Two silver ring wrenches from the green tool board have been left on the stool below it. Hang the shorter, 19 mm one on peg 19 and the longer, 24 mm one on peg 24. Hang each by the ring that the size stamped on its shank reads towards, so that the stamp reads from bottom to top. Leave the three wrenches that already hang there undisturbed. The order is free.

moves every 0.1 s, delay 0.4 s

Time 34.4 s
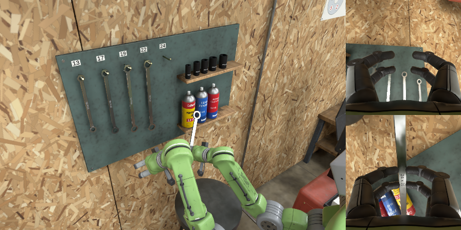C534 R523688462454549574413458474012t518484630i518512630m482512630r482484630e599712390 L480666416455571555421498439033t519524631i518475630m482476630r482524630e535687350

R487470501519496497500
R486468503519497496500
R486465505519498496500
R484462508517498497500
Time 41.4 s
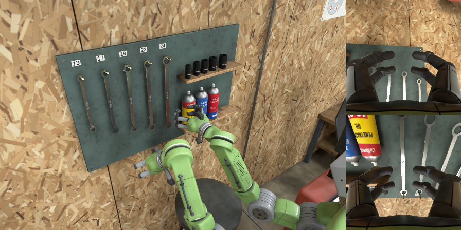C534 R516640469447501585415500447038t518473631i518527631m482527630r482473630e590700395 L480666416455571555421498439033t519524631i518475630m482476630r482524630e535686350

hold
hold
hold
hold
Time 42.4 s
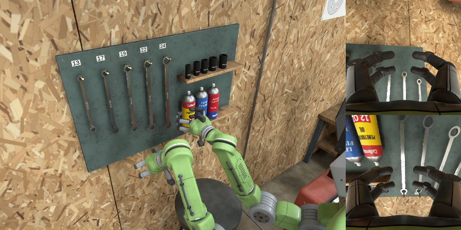C534 R517640467447501585415500447038t518473631i518527631m482527630r482473630e591702393 L480666416455571555421498439033t519524631i518475630m482476630r482524630e535687350

done
